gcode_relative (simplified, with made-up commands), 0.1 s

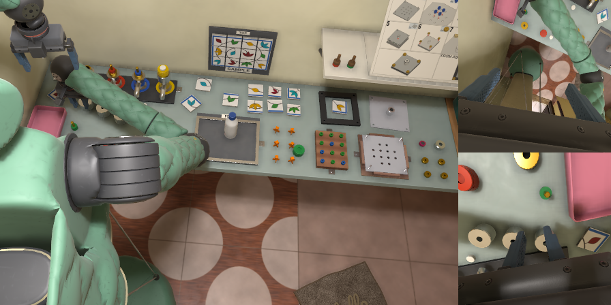R 642 15 894, 1 0 -100, 18 98 0, 30. L 443 -37 1347, 0 0 -100, 0 -100 0, 110. Camera -303 -366 2200, 47 -10 -88, -11 -99 6

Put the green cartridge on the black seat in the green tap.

T1 G91 G1 X-12.0 Y8.4 Z-5.1
